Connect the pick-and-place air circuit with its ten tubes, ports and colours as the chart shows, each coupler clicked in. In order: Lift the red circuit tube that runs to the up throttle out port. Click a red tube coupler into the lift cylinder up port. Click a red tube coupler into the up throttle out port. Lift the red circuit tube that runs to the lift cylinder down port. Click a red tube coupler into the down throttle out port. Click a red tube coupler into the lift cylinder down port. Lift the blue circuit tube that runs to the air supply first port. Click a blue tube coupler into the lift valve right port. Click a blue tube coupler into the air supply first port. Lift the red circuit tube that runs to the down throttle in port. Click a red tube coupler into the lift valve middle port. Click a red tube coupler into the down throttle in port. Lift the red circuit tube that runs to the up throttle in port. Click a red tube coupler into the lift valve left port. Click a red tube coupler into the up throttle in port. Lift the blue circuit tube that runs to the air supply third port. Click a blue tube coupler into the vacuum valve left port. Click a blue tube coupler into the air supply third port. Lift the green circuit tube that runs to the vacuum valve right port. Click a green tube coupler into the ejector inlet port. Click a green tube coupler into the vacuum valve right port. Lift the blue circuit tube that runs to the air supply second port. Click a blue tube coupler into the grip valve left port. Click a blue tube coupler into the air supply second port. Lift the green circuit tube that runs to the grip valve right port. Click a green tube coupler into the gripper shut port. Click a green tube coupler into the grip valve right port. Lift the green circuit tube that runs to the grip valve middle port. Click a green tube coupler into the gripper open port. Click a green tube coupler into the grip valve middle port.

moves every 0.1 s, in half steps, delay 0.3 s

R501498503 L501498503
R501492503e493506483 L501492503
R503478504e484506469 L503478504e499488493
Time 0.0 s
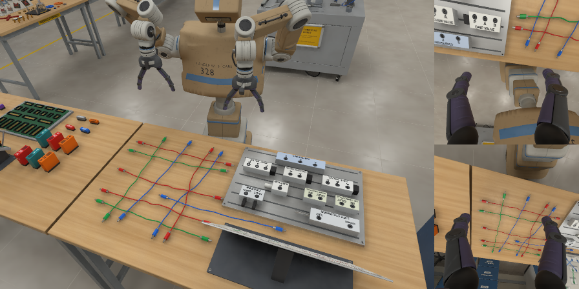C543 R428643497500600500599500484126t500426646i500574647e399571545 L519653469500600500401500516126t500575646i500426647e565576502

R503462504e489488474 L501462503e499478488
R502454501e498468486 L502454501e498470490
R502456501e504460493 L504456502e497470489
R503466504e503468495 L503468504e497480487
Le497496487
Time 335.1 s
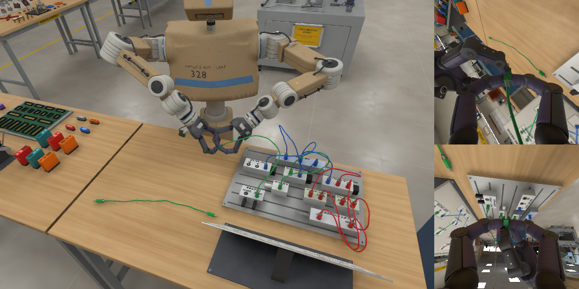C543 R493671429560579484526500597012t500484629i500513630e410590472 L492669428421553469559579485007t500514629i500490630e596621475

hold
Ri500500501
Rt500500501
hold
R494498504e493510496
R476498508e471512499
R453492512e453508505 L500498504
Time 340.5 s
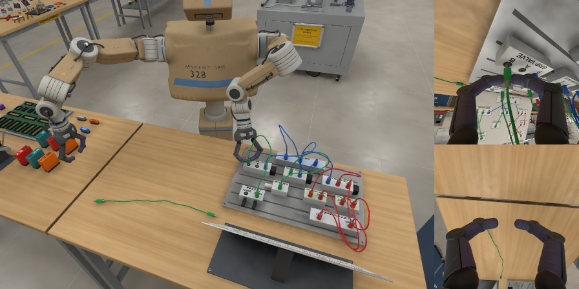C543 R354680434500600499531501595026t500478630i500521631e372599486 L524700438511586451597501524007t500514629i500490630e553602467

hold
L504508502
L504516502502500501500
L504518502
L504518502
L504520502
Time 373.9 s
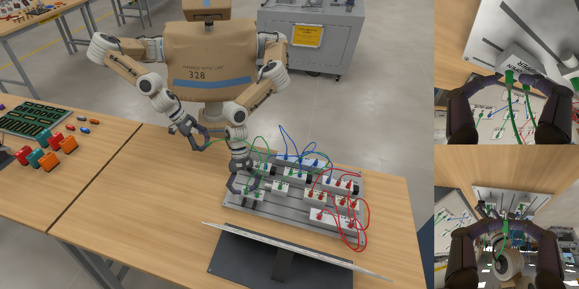C543 R483671433560579484526500597007t500487629i500510630e398590473 L517703401512588453594504533033t500526630i500477630e546617465

hold
L501486512
Re504504497 L496466525e504472502
L499446542500504504500
L507434562501510516500
L517426576501518528500
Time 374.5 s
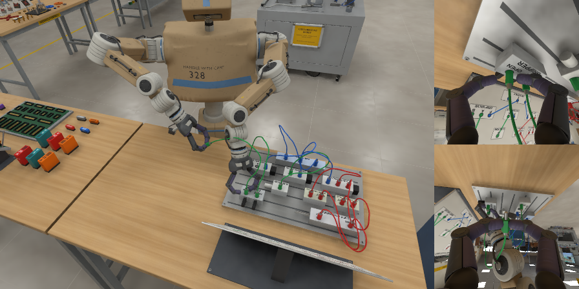C543 R483671433560579484526500597007t500487629i500510630e398590473 L517701403512588453594504533030t500524630i500477630e547614465

L526428581501524534500
L526428585500526538500
L519426586501526541500e651482562
L502426584501528541500
L478426578500528543500
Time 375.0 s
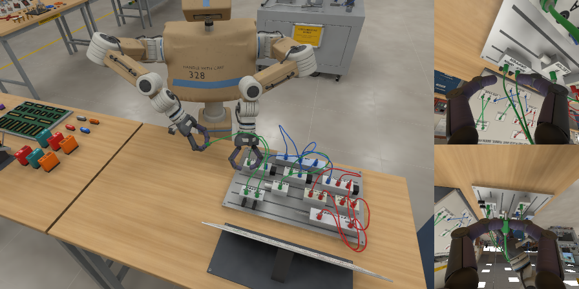C543 R483671433560579484526500597007t500487629i500510630e398590473 L520684420487587453595524519030t500524630i500477630e580602470

L449436559500526540500
L423446541500528540500
L407464515500528540500
L403482488500526540500
L414498471501522534500e471552469
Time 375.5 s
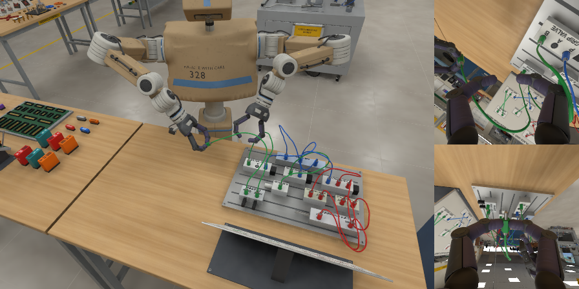C543 R483671433560579484526500597007t500487629i500510630e399590472 L514666440446574460582557497030t500524630i500477630e603604483

L435508464499514520500
L458508472497506510500
L480504487
hold
hold
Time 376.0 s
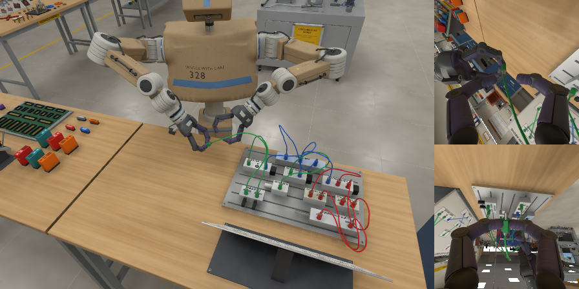C543 R483671433560579484526500597007t500487629i500510630e399590473 L492664435423558473563576484030t500524630i500477630e596614476

hold
L499498502
hold
L497498501
hold
hold
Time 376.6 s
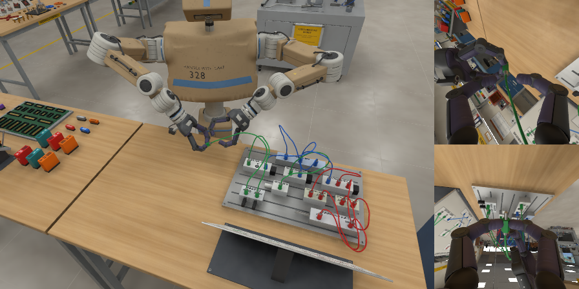C543 R483671433560579484526500597007t500487629i500510630e399590473 L490664434422557473562577484030t500524630i500477630e596614476

hold
L487504500501500503500
L475512496503500504500
L472514493503500504500
L472514493500500504500
L476512494
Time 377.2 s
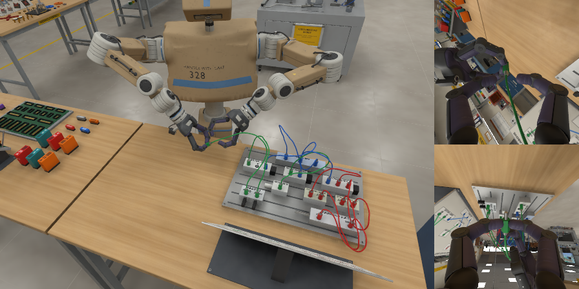C543 R483671433560579484526500597007t500487629i500510630e399590473 L488665434422556473561578484030t500524630i500477630e593616474

L481510497
L489504499
hold
hold
hold
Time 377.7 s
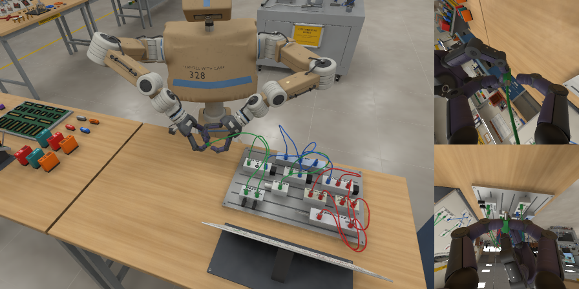C543 R483671433560579484526500597007t500487629i500510630e399590473 L482669432420554473559579484030t500524630i500477630e589620472

hold
L501498503t500496500i500505500
L501500503
Li500505500
L501498503t500497500i500505500
Li500505500
Lt500497500i500505500
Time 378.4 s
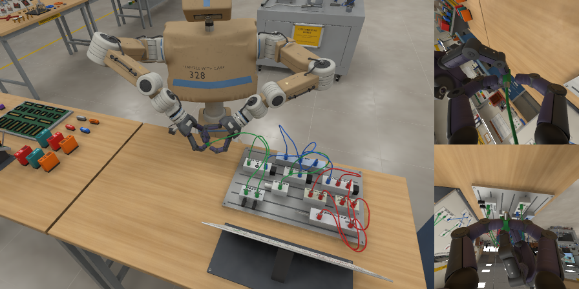C543 R483671433560579484526500597007t500487629i500510630e399590473 L482669432420554473559579484023t500521630i500480630e589620472

Lt500497500i500505500
Lt500496500i500499500
Lt500496500i500499500
Lt500496500
Lt500501500i500501500
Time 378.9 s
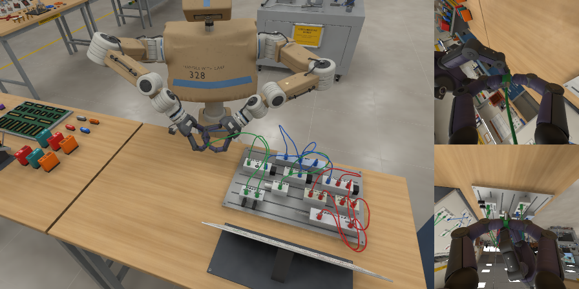C543 R483671433560579484526500597007t500487629i500510630e399590472 L482669432420554473559579484013t500516630i500486631e589620472

Lt500498497i500508496
Lt500495495i500512493
Lt500496497i500508496
Rt500512492i500482488 Lt500495498i500507497
Rt500504498i500493497 Li500508497
Rt500499500i500501500 Li500509496
Rt500497500i500503500 Lt500494497i500510495
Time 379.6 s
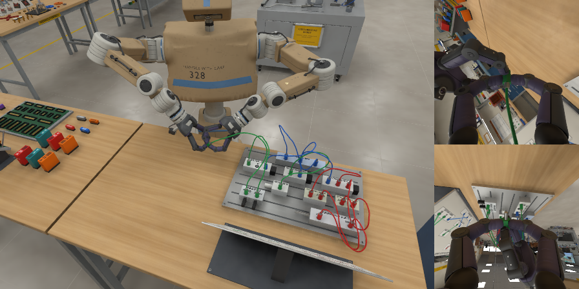C543 R483671433560579484526500597007t500487629i500510630e399590473 L482669432420554473559579484008t500513629i500488629e589620472

Rt500495500i500505500 Lt500493497i500511495
Rt500490501i500511500 Lt500492496i500511494
Rt500494500i500508500
Lt500491495i500513493
Li500514492
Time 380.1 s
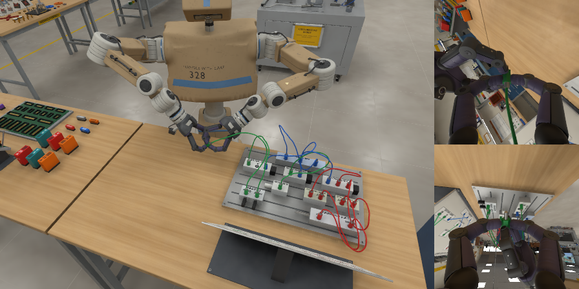C543 R483671433560579484526500597018t500481630i500516630e399590473 L482669432420554473559579484008t500513629i500488630e589620472

Rt500501500
Lt500490494i500516491
hold
R495496504 Lt500489493i500517490
R478498509e475514501
R458494512500502500500e455514508 L504496502t500488493i500518489
R441468515502510505500 L521490504501496494500
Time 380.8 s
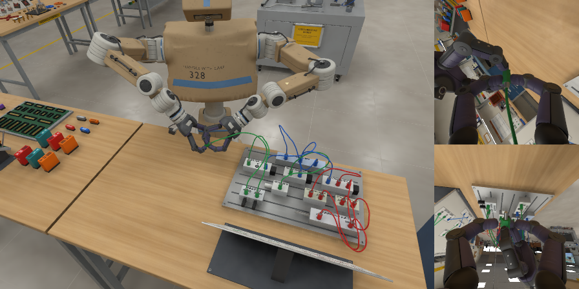C543 R483671433560579484526500597026t500479630i500521630e398590473 L482669432420554473559579484007t500512629i500488630e589620472

R433442517505516512500 L541484512502490487500t500487492i500520488
R426430518509526518500 L562490532505480478500
R419432517511532522500 L575504552507474468500t500486491i500521486e515440514
R411436515512536520500 L581506562508468459500e497420510
R409440512511538519500 L582504564507466456500t500485490i500522485e473412504
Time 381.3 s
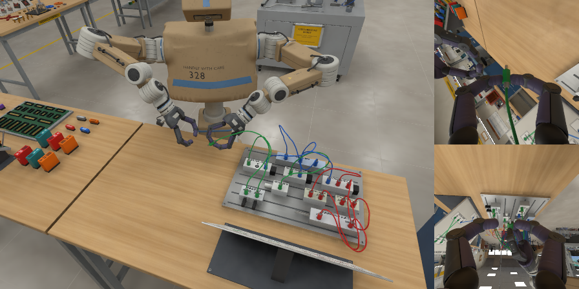C543 R467662437552583480537499593026t500479630i500521630e387583481 L491668434428561469567574491007t500512630i500488630e593615474

R409444512511540517500 L579518561507466456500i500523484e450420497
R407444511512544515500 L575536556508466454500
R404446512512544515500e483480538 L563562544508464454500t500484489i500524483
R407450511511544513500e482490527 L549578523508464454500
R415460508509542509500e484498519 L547580492508464454500e369498471
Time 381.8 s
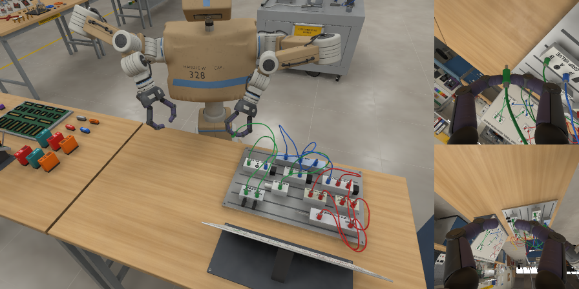C543 R442647440530592474567499574026t500479630i500521630e380572496 L513674450466584457588544518007t500512630i500488630e586595475

R428472508508534506500 L547570466507466456500e391512480
R458484508506520505500 L544548449506470462500e424524486
L542530445504476471500e449528490
R504496502501502503500 L534520452502486483500e479522494
R504496502 L525512464
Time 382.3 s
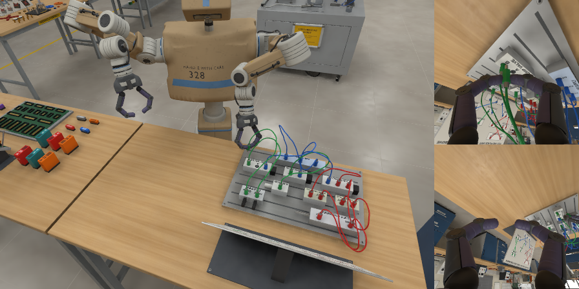C543 R422638442516595474587499549026t500479630i500521630e374571502 L527693445514590459588508547007t500512630i500488630e557596468

L517504480
L508498493498500499500
hold
L502500501
L502500501
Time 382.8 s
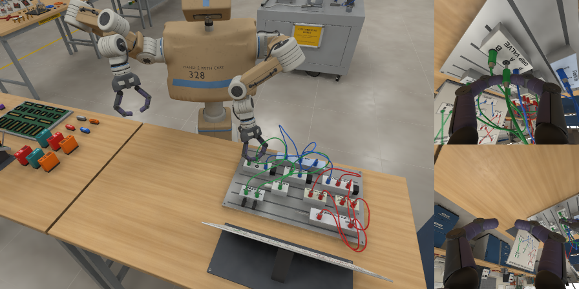C543 R422638442515595474587499548026t500479630i500521630e375570502 L532696437523589461585501552007t500512630i500488630e556599468

hold
hold
hold
L504508497
L505516494497500501500
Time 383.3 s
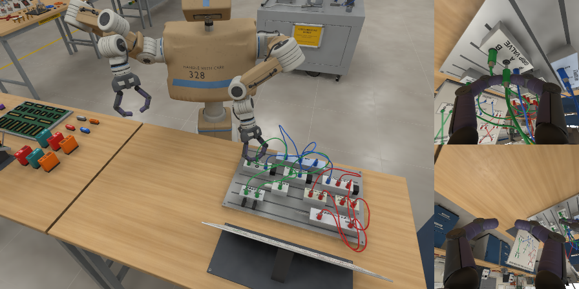C543 R422638442515596474587499548026t500479630i500521630e375570502 L532696437523589461585501552007t500512630i500488630e555599467

L505516494
L506512496
L504508497
L502506501
L501506503
L501508503
